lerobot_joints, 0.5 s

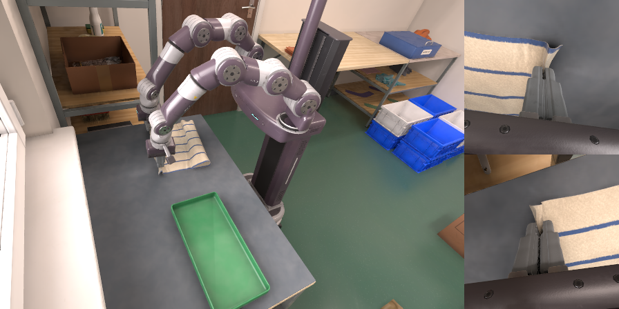R joints -9 45 32 65 -19 43 -60, 519 -166 32, -3 -24 -97, -99 11 0, 7. L joints -11 58 7 76 16 38 -97, 540 58 30, -1 -17 -99, 99 -10 1, 2. Torso joints 683. Base. Camera 731 767 778, -43 -60 -67, -87 46 15
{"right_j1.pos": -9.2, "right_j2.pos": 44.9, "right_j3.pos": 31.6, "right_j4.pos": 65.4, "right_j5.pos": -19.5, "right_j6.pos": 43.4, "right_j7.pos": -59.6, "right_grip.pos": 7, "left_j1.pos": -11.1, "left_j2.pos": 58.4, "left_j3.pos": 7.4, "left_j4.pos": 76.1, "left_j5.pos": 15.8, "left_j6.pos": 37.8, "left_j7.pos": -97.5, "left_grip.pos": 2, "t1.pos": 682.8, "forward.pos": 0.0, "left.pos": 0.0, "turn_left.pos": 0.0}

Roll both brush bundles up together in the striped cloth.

{"right_j1.pos": -9.2, "right_j2.pos": 42.5, "right_j3.pos": 32.3, "right_j4.pos": 67.6, "right_j5.pos": -18.5, "right_j6.pos": 43.2, "right_j7.pos": -60.4, "right_grip.pos": 6, "left_j1.pos": -11.2, "left_j2.pos": 55.7, "left_j3.pos": 8.1, "left_j4.pos": 78.8, "left_j5.pos": 16.1, "left_j6.pos": 36.9, "left_j7.pos": -97.7, "left_grip.pos": 2, "t1.pos": 682.9, "forward.pos": 0.1, "left.pos": 0.2, "turn_left.pos": 0.0}
